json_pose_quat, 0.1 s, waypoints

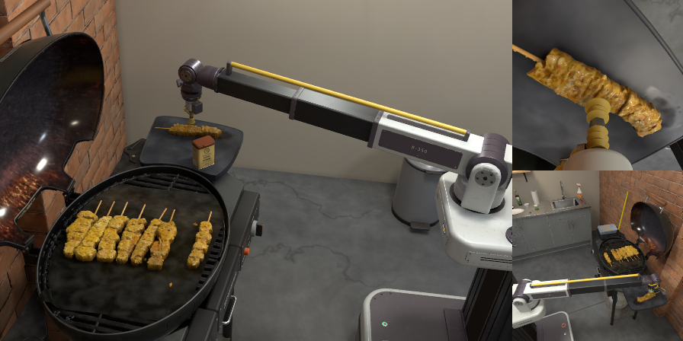R 958 -264 45, 0 1 -100, -66 -75 0, 40. Camera 614 1554 1238, 5 -80 -60, -99 -10 5
{"arm": {"position": [0.958, -0.264, 0.045], "rotation": [0.002, -0.935, 0.354, 0.002], "gripper": 0.040}}

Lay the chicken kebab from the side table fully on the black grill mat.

{"arm": {"position": [0.959, -0.264, 0.021], "gripper": 0.000}}
